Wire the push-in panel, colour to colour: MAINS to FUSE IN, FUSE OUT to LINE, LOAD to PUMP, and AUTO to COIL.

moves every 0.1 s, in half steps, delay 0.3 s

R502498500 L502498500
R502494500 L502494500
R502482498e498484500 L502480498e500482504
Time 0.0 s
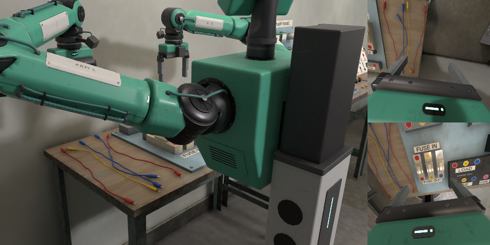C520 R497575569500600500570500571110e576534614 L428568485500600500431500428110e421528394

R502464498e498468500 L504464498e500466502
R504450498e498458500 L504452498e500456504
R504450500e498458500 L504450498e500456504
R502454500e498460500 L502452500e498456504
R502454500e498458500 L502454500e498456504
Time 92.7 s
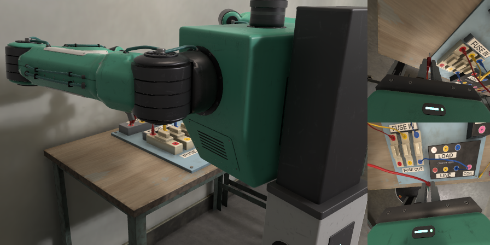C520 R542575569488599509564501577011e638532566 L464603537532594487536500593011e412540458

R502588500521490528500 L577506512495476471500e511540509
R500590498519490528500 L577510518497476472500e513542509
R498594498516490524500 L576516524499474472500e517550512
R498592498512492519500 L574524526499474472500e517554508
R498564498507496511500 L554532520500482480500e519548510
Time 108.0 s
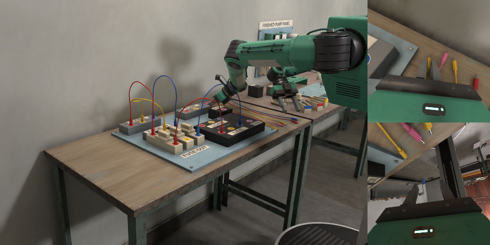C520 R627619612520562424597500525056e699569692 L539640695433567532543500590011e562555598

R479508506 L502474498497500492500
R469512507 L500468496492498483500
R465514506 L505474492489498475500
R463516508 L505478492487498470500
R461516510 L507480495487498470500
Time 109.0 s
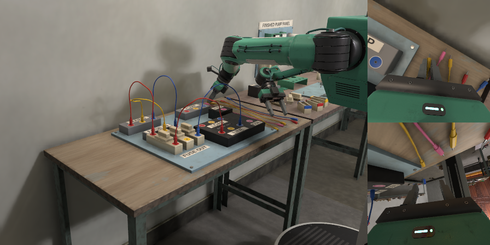C520 R614625616520562424597500525056e689572689 L541632694457588520541500591011e558551596

hold
L500498498500500500500
hold
hold
R502516496500498500462
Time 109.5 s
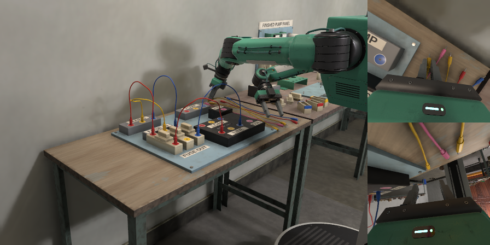C520 R611627617520562424597500525056e686573688 L541630693466593515540500592011e557551596

R507532493
R509540491500498500500
R509540493500496502500
R507536495e493510493
R504530496e493508493
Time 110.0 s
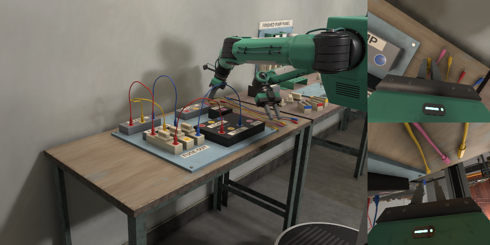C520 R612631616521562424596500526019e686575687 L541630693466593515540500592011e557551596

R500524498e495512493
R502524498
R506514501
R510504501
R508502497
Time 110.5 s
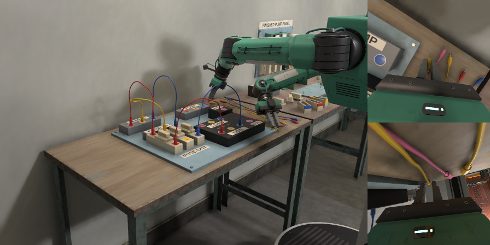C520 R613640616522562424596501528018e685579685 L541630693466593515540500592011e557551596

R505502492
R503504486
R506508483
R506508483500500500482
hold
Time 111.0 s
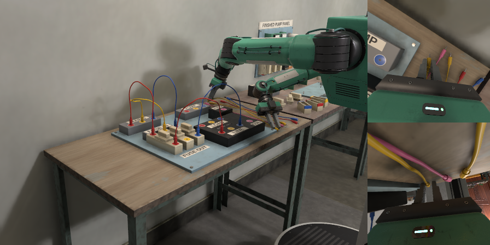C520 R613641616521562424596501528018e686580685 L541630693466593515540500592011e557551596

R504508484500500500500
hold
hold
hold
R501480492 L494478477
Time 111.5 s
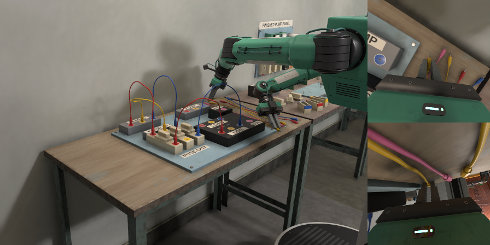C520 R614641615522562425596500528011e686580685 L541630693466593515540500592011e557551596

R499452490504498500500 L488456459498498498500
R486426484512490503500 L482430442497494492500
R476418479517482506500 L485416434495492487500e447446452
R468424479521476508500e462464498 L481414428494490483500e448446444
R466434478525474511500e425434486 L482418424492490481500e452456441
R466442478525472511500 L482422418492490481500e451464433
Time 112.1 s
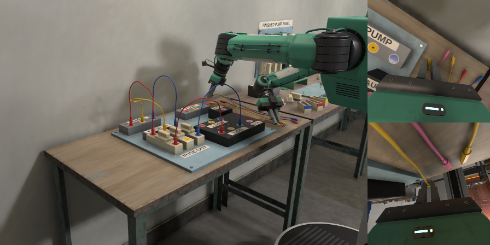C520 R613632613523565427595500531011e684575686 L539622686468594514538500592011e549545589

R462440478525472513500 L481426412492488481500e455466433
R462444476523474514500 L480434407492488481500e457472427
R462442478522474516500 L482438408494488481500e460476423
R460444478522474518500 L480444403494488481500e462484420
R458444478522474518500 L480446401494490479500e465486412
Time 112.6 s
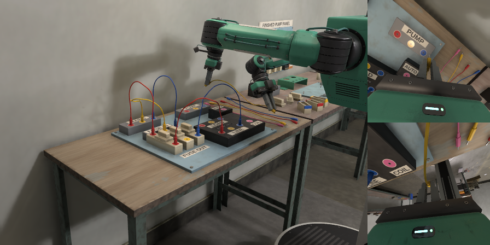C520 R603615608531581450585500552011e665558683 L534601666482598506529499596011e535532571

R456446477520474520500 L478452399494490479500e469494412
R456446477520474520500 L479456397494488479500e473496409
R456446477518474522500 L481462395494488479500e478498405
R454446475518474522500 L481464395496488479500e483498410
R452446475516474524500 L479468395496488479500
